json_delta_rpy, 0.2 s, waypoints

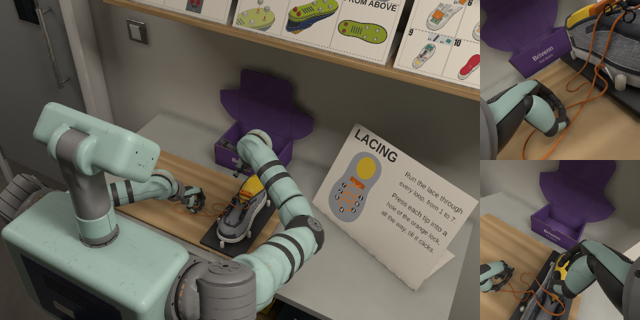R 552 32 180, -22 39 -89, 97 0 -24, 3, tips 14 28 90, 15 51 92, 6 37 62. L 505 147 9, 0 -31 -95, -100 0 0, 0, tips 15 -32 90, 16 -42 92, 5 -36 62. Base. Camera -366 -492 1150, 66 37 -65, 49 -87 0

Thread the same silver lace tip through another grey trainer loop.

{"right": {"position": {"x": 0.7, "y": 0.1, "z": 0.0}, "rotation": {"roll": -0.2, "pitch": 0.0, "yaw": 0.0}, "thumb": {"thumb_x": -0.1, "thumb_y": 0.1, "thumb_z": 0.0}, "index": {"index_x": 0.6, "index_y": -0.1, "index_z": 0.2}, "middle": {"middle_x": 0.0, "middle_y": 0.0, "middle_z": 0.1}}, "left": {"position": {"x": 0.2, "y": -0.4, "z": -3.3}, "rotation": {"roll": 0.0, "pitch": 0.1, "yaw": 0.0}, "thumb": {"thumb_x": 1.1, "thumb_y": -14.1, "thumb_z": -8.0}, "index": {"index_x": 3.2, "index_y": 13.5, "index_z": -10.0}, "middle": {"middle_x": 0.0, "middle_y": 0.0, "middle_z": -2.5}}, "base": {"forward": 0.3, "left": -1.0, "turn_left": 0.1}}
